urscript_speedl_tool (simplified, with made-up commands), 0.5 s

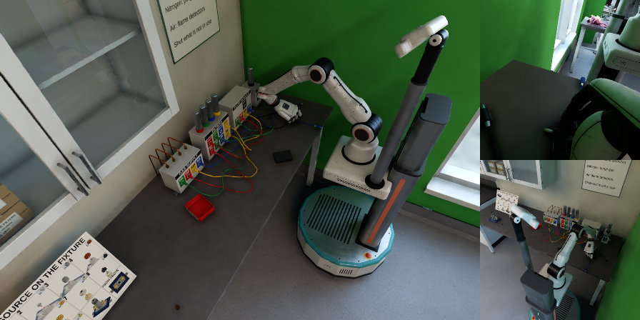R 258 1212 1467, 22 92 33, 84 0 -54, 0, tips 24 54 153, 27 81 155, 9 64 89, -15 61 80, -31 59 72. Base. Camera 2049, -5 73 68, 100 7 0

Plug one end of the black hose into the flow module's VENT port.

speedl(in_tool([0.034, -0.029, -0.163, 0.17, -0.01, -0.38]), a=5)
rq_move(255)
set_thumb([0.000, 0.002, -0.002])
set_index([0.001, -0.002, -0.001])
set_middle([0.000, 0.000, 0.000])
set_ring([0.000, 0.000, 0.000])
set_little([0.000, 0.000, 0.000])
set_base([0.000, 0.000, 0.000])
